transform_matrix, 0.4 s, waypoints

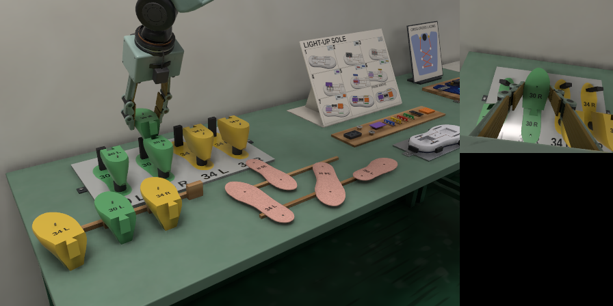R 635 -912 146, 0 -44 -90, -100 1 0, 67. Camera 1027 97 570, -49 -75 -45, -83 55 0
matrix: -0.007 -1.000 -0.001 0.635 -0.899 0.007 -0.437 -0.912 0.437 -0.002 -0.899 0.146; gripper: 0.067

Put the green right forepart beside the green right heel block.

matrix: 0.001 -1.000 0.003 0.635 -0.900 -0.002 -0.437 -0.907 0.437 -0.002 -0.900 0.139; gripper: 0.057
